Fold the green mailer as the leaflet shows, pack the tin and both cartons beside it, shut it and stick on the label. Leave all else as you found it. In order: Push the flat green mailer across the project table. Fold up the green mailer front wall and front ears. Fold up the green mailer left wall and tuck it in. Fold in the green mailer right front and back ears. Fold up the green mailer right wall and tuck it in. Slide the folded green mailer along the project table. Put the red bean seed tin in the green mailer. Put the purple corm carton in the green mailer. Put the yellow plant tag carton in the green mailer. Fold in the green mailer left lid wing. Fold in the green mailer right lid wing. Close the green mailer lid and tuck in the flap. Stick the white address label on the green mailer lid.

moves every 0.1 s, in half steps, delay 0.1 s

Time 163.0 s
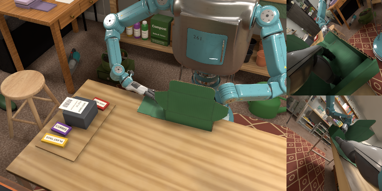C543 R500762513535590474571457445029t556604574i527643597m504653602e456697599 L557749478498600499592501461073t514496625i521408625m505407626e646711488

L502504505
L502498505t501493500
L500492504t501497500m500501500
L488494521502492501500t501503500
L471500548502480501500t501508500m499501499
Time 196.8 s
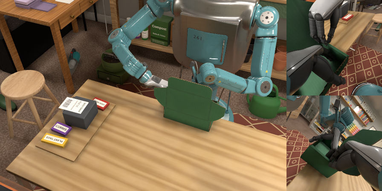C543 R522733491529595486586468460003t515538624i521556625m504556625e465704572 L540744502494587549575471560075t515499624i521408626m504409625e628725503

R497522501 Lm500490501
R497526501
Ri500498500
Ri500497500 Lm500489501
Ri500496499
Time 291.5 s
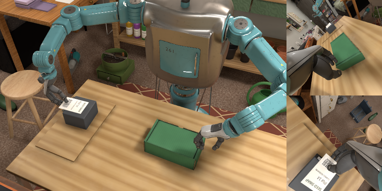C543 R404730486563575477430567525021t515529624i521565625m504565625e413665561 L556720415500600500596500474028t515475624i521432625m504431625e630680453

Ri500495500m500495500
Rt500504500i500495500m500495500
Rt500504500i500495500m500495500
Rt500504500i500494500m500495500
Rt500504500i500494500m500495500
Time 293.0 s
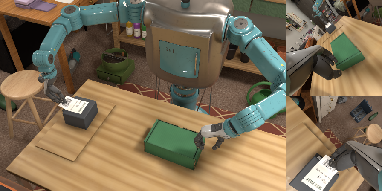C543 R404729486563574477430567525000t516540624i522551625m505552624e413665560 L556720414500600500596500474028t515475624i521432625m504431625e630680453

hold
R497500501
R497490503
R494474504
R491454505
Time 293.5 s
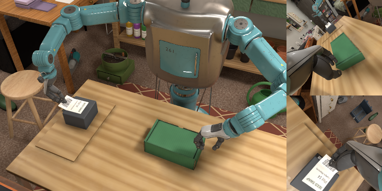C543 R404728486563574477430567525000t516541623i521550625m505551624e413665561 L556720414500600500596500474028t515475624i521432625m504431625e630680453

R495432502
R501410498
R509402495500502500500
R519408493500506500500
R538436489501514498500
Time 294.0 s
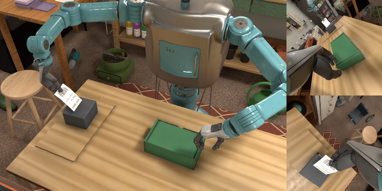C543 R404707486562575476430566526000t516541623i521550625m505551624e412658561 L556720415500600500596500474028t515475624i521432625m504431625e630680453

R562472480501526498500
R580498475500534500500
R586506471500538500500
R588506472500538500500
R586506471501538498500
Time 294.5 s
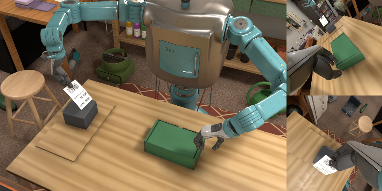C543 R424702479552575459441566546000t516541623i521550625m505551624e413658559 L556720415500600500596500474028t515475624i521432625m504431625e630680453

R586506471499538497500e505490469
R588506472499538497500e508492459
R588504472500538500500e510492454
R586506471500538500500t503523489i498486493m500492495
R586506471500538500500
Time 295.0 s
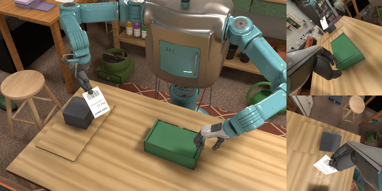C543 R444703471537575444458567561000t516541623i521550625m505551624e415656548 L556720414500600500596500474028t515475624i521432625m504431625e630680453

R588506472501538498500
R588504470501538498500t502524488i495489494
R587504469500540500500
R587506469500540500500e542488422
R587506469500538500500t503523489i498485493
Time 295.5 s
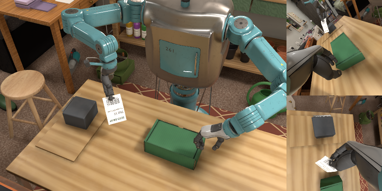C543 R467705463515575435482567572000t515542623i521551624m504551623e424654528 L556720415500600500596500474028t515475624i521432625m504431625e630680453

R587504469501538498500
R588504470499538497500
R588504470498538499500i495487494
R587506469500538500500
R587504467500538500500
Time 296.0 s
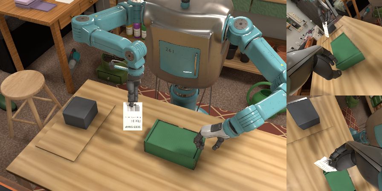C543 R489706455492575434508567574000t515541623i521551625m504551623e442653509 L556720415500600500596500474028t515475624i521432625m504431625e630680453

R589506468500538500500t504523489i500485493
R589506468498534499500
R588508466498530499500
R590512462498520499500
R594518457
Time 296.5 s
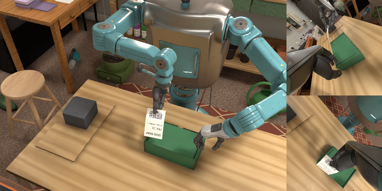C543 R512708447472575440530567568000t514542623i517551624m504551623e466654496 L556720415500600500596500474028t515475624i521432625m504431625e630680453

R575516466
R536508484
hold
hold
Ri502484493
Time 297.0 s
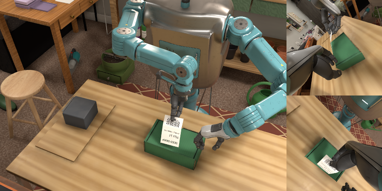C543 R524710441471574440531567568000t514542623i517551624m504551623e477656493 L556720415500600500596500474028t515475624i521432625m504431625e630680453

R500500500500500500500
R498504499504502506500
R496510500506502511500i496489495
R496512500507502514500t501524489i495491496
R496510500507502514500
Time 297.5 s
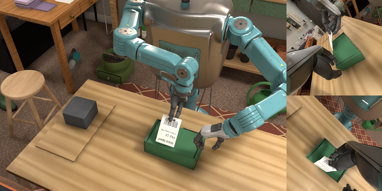C543 R523712441467574442528567569000t517541623i524550625m504551623e481656493 L556720415500600500596500474028t515475624i521432625m504431625e630680453

R497506501504502511500i496488494
R500502500502500505500
Ri498485493
hold
Ri501484493
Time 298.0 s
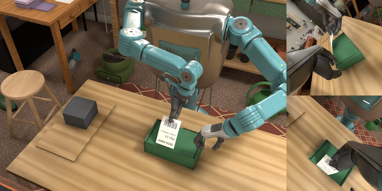C543 R523713441462574444525566571000t515542623i518551625m504551623e484656493 L556720415500600500596500474028t515475624i521432625m504431625e630680453

R501506503
R502516505
R504528511t501523489i496488494e496524500
R508536517e494538499
R511540520e493540501
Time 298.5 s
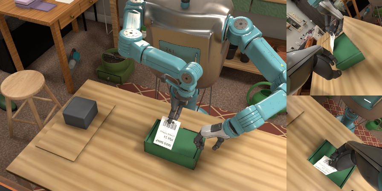C543 R523717443462574444525566571000t515541623i521551625m504551623e483661493 L556720414500600500596500474028t515475624i521432625m504431625e630680453

R509542519i500485493
R509542519
R509540519e497538503
R507530514e497538503
R504516506
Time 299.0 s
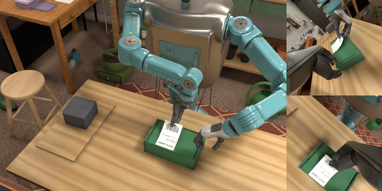C543 R526728448462574444525566571000t515541623i519551625m504551623e482670493 L556720415500600500596500474028t515475624i521432625m504431625e630680453

hold
R500500500
hold
hold
L463506514500502500500
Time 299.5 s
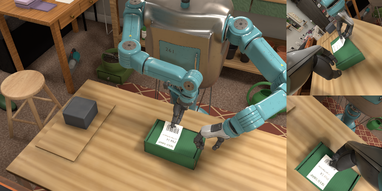C543 R526729448462574444525566571000t515541623i519551625m504551623e483670493 L556720415500600500596500474028t515475624i521432625m504431625e630680453

L428512528500504500500
L408516537500506500500
L409516535500506500500e444510483
L411518536500506500500e439508485
L411518536500506500500e437510489
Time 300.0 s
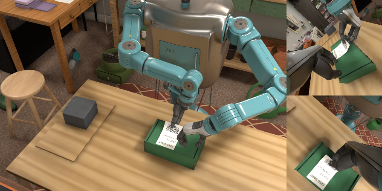C543 R526729448462574444525566571000t515541623i519551625m504551623e483670493 L537723422500600500595500469028t515475624i521432625m504431625e616684448

L415528541
L423534538
L453534525
L484528510
L500520500
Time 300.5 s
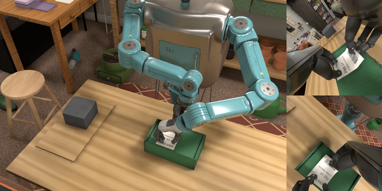C543 R526729448462574444525566571000t515541623i519551625m504551623e483670493 L519731430501600501595500467028t515475624i521432625m504431625e605688448

L501514498
L503514499i500499500
L503514499
Li500499500
Lt500496499i500502499m500501500
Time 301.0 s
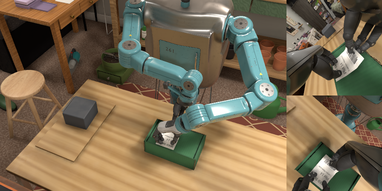C543 R526729449462574444525566571000t515541623i519551625m504551623e483670493 L519732430500600500595500467028t515475624i521433625m504432625e605688448

Lt500492499i500505499m500502500
Rt501512496i501492497m500496498 Lt501490498i500506499
R500498500t499500500i500499500m500499500 Lt501489498m500502500
Rt500499500i500501500m500501500 Lt500492499m500502500
Rt500499500i499502500m500502500 Lt500498500i500498501m500500501
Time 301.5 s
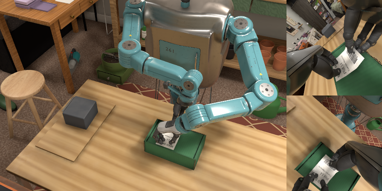C543 R526728449462574444525566571000t514539624i519552625m504552624e482670493 L518732430500600500595500467015t516466622i521439624m504434624e605688448

Rt500499500i499503500m500502500 Lt499502501i500497501
Rt500498500i499503500m500503500 Lt499504501i500496501m500499501
R501500498t500492500i500511500m500509500 Lt499505501m500498501
Ri501512500m500508501 Lt499506501i500495501
Rt501494501i501511500
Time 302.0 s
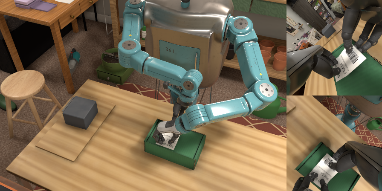C543 R526728448462573444525567570012t514533624i519561625m504560624e483670493 L518732430499600500595501467016t516467623i521437624m504435624e605688448

Ri502508500m500503501 Lt499506501
R505498509i502506500
R505498513i503504500 Lt499505501i500496501m500498501
R508498517i503503501
R510498518i502502501
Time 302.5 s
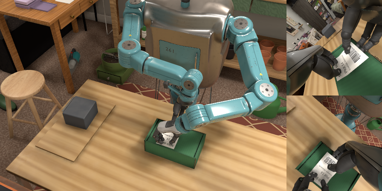C543 R527728451462574444525566571020t515530625i523568625m504563625e482670493 L519732430499600500595501467021t516471623i521435625m504434624e605688448

R510500518i500498501 Lm500498501
R508500517i498495500
R510502522
R512502523
R507502514
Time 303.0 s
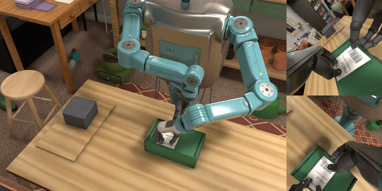C543 R529728456462573444525567570018t515530625i521564625m504563625e482670493 L519732430499600500595501467021t516471623i521435625m504434624e605688448

R503500503
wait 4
R499502497
hold
hold
hold
R472484522 L503508497
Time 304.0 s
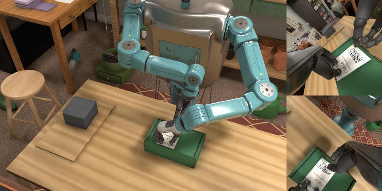C543 R529728456462574444525566571018t515530625i521563625m504563625e482670493 L519732430499600500595501467021t516471623i521435625m504434624e605688448

R443470547 L503502497
R420466554 L503496499
R416470549 L503492503
R413472546 L511492525500498500500t500502500i500499500
R413474546 L518498543500496500500m500499500
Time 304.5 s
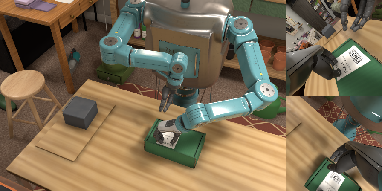C543 R511720468462573444525567570018t515530625i521563625m504563625e460667498 L520731432500600500595500468026t515474624i521432625m504432625e607688448

R413474546 L515508535
R418476544 L505516513500498500500
R447484529 L499516502
R480494511 L500512500t500500501
L503512499
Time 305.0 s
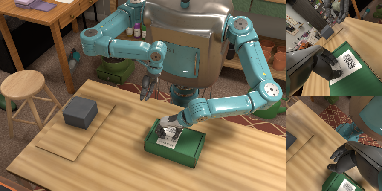C543 R495715477462574444525567571018t515530625i521563625m504563625e444664507 L521732437499600500595500470027t515475624i521433625m504432624e610689449

Lm500499501
L502504501
L503494503
L512492523
L519494540e531494505
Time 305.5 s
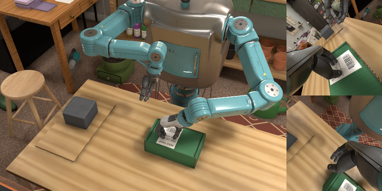C543 R495716477462574444525566571018t515530625i521563625m504563625e444664506 L522731438500600500595500470028t515475625i521432625m504432625e612689449

L514506533
L506514511
L499516502
L501512498
hold
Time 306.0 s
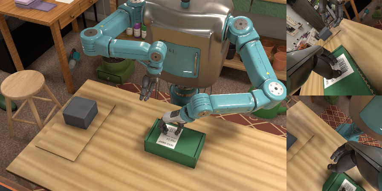C543 R495716477462574444525566571018t515530625i521563625m504563625e444664506 L524732443500600500595500470028t515475625i521432625m504432625e615689450

hold
L501502498
L503494503m499499500
L512490523
L520492542
L516504536
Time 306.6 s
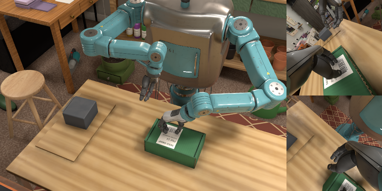C543 R495716477462574444525566571018t515530625i521563625m504563625e444664506 L525731446500600500595500470028t515475625i521432625m504431625e618689451

L507516514m501500500
L499516502
L498510499
hold
hold
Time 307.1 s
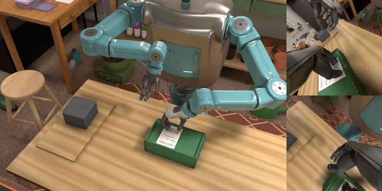C543 R495716477462574444525566571018t515530625i521563625m504563625e444664506 L527732449500600500595500470028t516475625i521432625m504432625e619690452

hold
Rt500494500i500505500m500505500 L500498500t499505499i500494500m499494500
Rt500489500i500511500m500511500 L503484499t499513499i500488500m499487500
Rt500485500i500515500m500515500 L511456496t499518499i500485500m499482500
L527438493t500511500m500489500
L555448486m501496500
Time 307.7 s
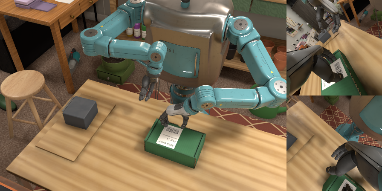C543 R495716477462574444525566571048t515516625i521578625m504579625e444664506 L531723448500600500595500470060t515491624i521417625m504415625e621686451

L578468478
L590478477
L592480476e574466530
L592478476
L590478475
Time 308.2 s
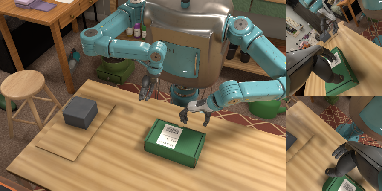C543 R495716477462574444525566571050t515515625i521579625m504579625e444664506 L552718443500600500595500470061t515491624i521416625m505415625e640678458

L590478477
L585482477
L555488486
hold
hold
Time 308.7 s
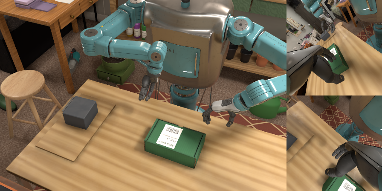C543 R495716477462574444525566571050t515515625i521579625m504579625e444664506 L569713439500600500595500470061t515491624i521416625m505415625e650673466

hold
hold
hold
hold
hold
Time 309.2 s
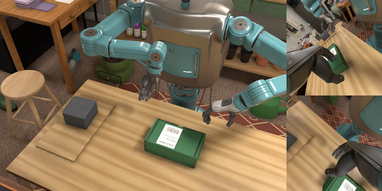C543 R495716477462574444525566571050t515515625i521579625m504579625e444664506 L569714438500600500595500470061t515491624i521416625m505415625e650673465

hold
hold
hold
hold
hold
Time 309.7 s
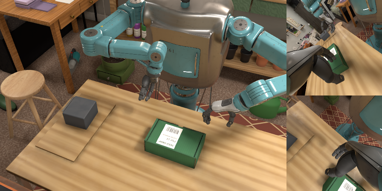C543 R495716477462574444525566571050t515515625i521579625m504579625e444664506 L569714438500600500595500470061t515491624i521416625m505415625e650673465

done
